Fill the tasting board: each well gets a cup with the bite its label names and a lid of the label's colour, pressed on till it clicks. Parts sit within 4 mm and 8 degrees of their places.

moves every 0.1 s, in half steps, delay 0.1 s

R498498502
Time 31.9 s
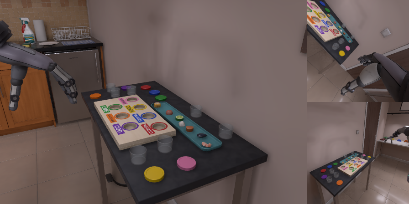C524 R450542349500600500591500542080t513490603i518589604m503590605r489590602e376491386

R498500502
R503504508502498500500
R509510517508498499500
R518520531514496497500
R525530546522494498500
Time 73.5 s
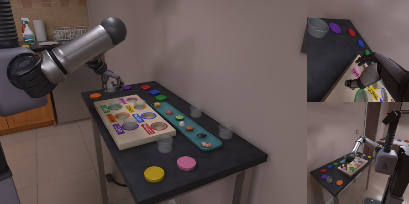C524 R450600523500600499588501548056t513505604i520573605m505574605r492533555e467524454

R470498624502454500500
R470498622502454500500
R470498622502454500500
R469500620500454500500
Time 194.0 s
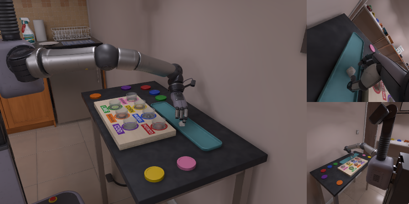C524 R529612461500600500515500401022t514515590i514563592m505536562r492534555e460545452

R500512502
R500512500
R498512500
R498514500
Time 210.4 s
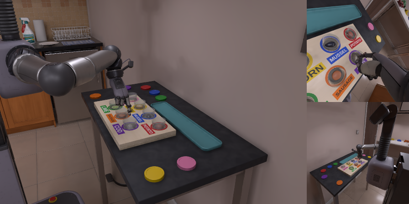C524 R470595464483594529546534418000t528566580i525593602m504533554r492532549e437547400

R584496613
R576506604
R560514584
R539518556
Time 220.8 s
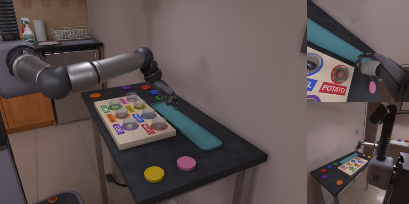C524 R508591449482598499598518504000t528565580i524592602m504533554r492532549e436549399

Rt490442523i497497502m500535547r500501504
Rt488440511i497497502m502554539r500501505
Rt489457500m501542519r500501504
Rt493477496m500526502
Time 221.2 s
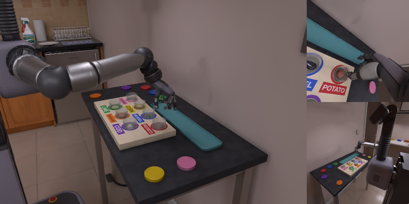C524 R508591449482598499598518504050t519513607i521590604m505562603r492533553e436549399

Rt497490497m500511499
hold
Rm500503500
hold
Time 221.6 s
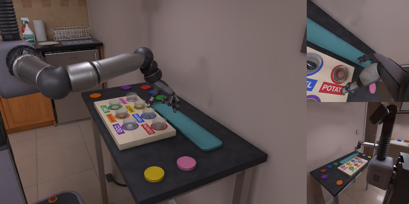C524 R508591449482598499598518504080t513490603i520588605m506589605r492533555e436549399

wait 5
R505500483500508498500t500510502i500495501m500495500
R513500461499516496500i500495501m500489500
R523498429501528494500i500497500
R531498405501538492500t500505500i500501499m500495500
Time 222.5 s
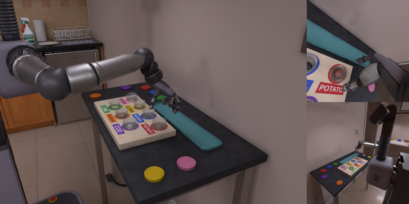C524 R510592445483599500599517499071t513497605i520580607m506582605r492533555e435550398

R536498388498544490500i500503499m500498500
R539498381498546490500i500503498
R539500379496548491500t500502500i500506498m500498500
R539506379496548491500t500506501i500503499m500496500r500501499
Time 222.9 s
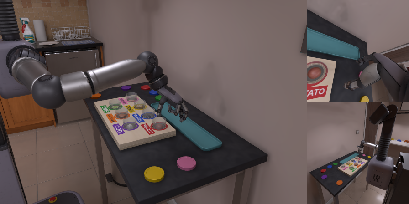C524 R516591428488599503596512476065t513501605i519579607m505578605r492533555e432555396

R537516383494548489500t500499500i501503498m499500500r500500501
R536530388494548489500i501503499m500501500r500500501
R532554400494548489500i501503498
R527574416492548491500i500504498
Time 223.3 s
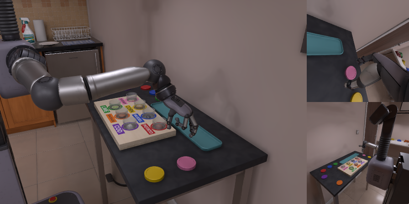C524 R522595409495600503587506451064t513501605i520579607m505578605r492534556e432556396

R518582442492542491500i500504498
R510576466495534493500
R503558485t500504501i500506499m500498500r500500499
R499538496497510496500t500509500i500504499m500496499r500500498
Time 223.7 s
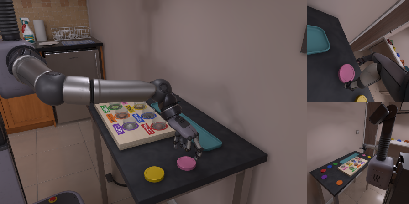C524 R525606400499600501575502434065t513501605i520579607m505578605r492534556e434553398

R498520500t500512500i500501500m500494500r500500497
Ri500497501m500496500
R498502502500500500500t500492499i500499499m500504500r500500502
Ri500501499
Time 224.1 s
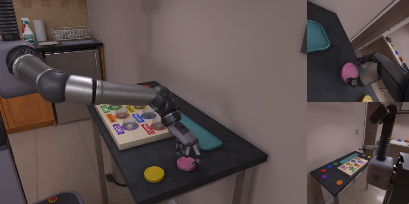C524 R526611399500600500572500431052t513512605i520581607m505572605r492534553e435552399

hold
Rt500496500i501503498
Ri501503498
Ri500504498
Rt500505500i500506498m500498500r500500499
Rt500510500i500504499m500496500r500500498
Rt500512500i500501500m500494500r500500497
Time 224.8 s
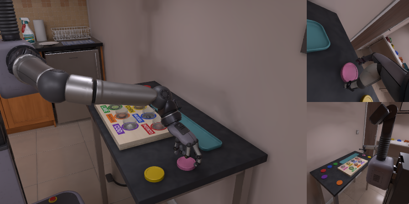C524 R526611399500600500572500431065t513501604i519580607m505578605r492534556e436552399

Rt500496500i500501499m500502500r500500501
Ri500498499
R498502500i500498499
R498508500i501501498
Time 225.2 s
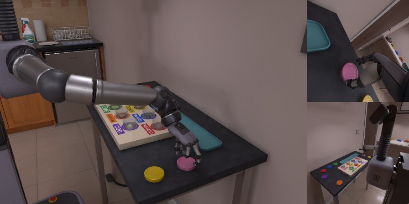C524 R526611399500600500572500431060t513504605i519579607m505576605r492534555e436552399

R498512500i501503498
R498514500i500499498
R498514502i500500499
R498512502t500502500i500501499m500498500
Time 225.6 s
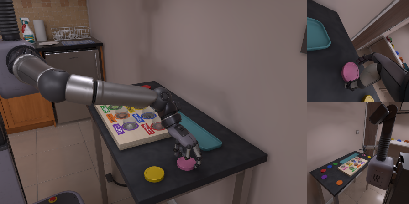C524 R526613399500600500572500431064t513501605i520578606m505578605r492534556e436551399

R498510502t500505500i500497500m500495501
R498508500i500496500m500495500
R498506500t500505500i500495500m500495500
Rt500505500i500496500m500495500
